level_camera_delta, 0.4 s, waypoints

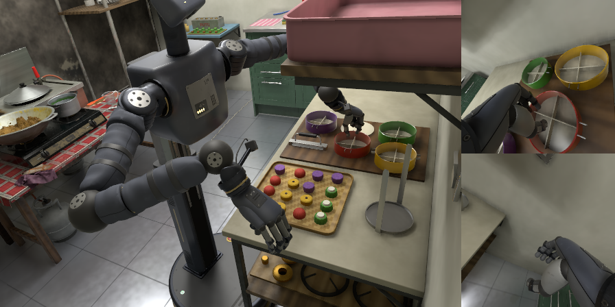R 8 587 541, 0 100 0, 80 0 -60, 47, tips 15 16 124, 21 78 125, 4 79 125, -12 79 122, -28 81 109. L 391 742 1184, 0 100 0, -96 0 -28, 13, tips 15 -27 125, 15 -66 126, 6 -44 74, -10 -40 66, -21 -39 60. Base. Camera 833, -8 55 83, 99 14 0

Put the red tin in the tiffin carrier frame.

R500500500500500500501t500500500i500500500m500500500r500500500l500500500 L500558499500500501499t500500500i499500500m500500500l500500500 B500500500
